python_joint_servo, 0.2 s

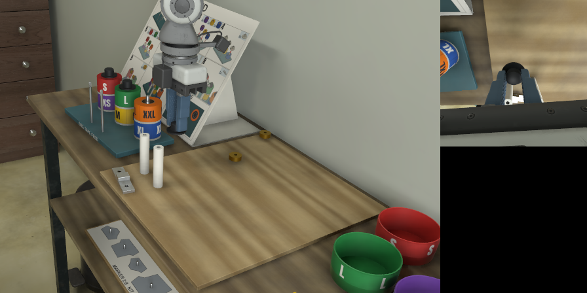R joints 29 33 117 -1 30 -33, 467 -228 929, -1 0 -100, 8 -100 0, 21. Torso joints 571. Camera 41 -984 1319, 51 73 -45, 84 -54 7
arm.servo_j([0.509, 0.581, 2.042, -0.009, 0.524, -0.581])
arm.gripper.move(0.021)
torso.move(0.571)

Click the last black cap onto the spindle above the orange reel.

arm.servo_j([0.405, 0.525, 2.102, 0.002, 0.522, -0.488])
arm.gripper.move(0.012)
